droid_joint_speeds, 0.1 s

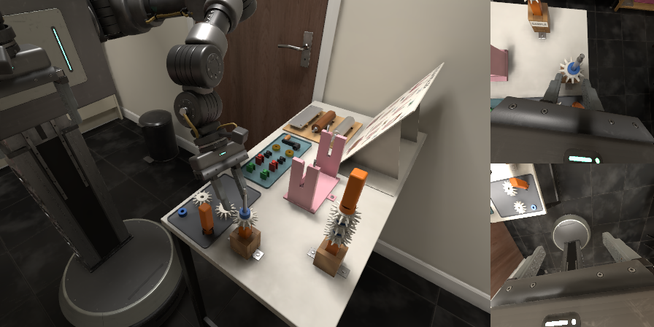R joints 146 14 -118 128 -46 36 -156, 373 -107 335, 0 0 -100, 0 -100 0, 110. L joints 103 18 -116 103 -52 -24 -25, 616 91 142, 52 -16 -84, -30 -96 0, 38. Torso joints 732. Base. Camera 855 -218 562, -44 64 -63, 83 56 -1

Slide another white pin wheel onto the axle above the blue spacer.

[-0.01, 0.00, -0.01, -0.01, 0.00, 0.00, -0.02, 0.00, -0.04, 0.15, -0.05, 0.77, -0.22, -0.47, 0.53, 0.52, -0.001, 0.000, 0.000, 0.00]
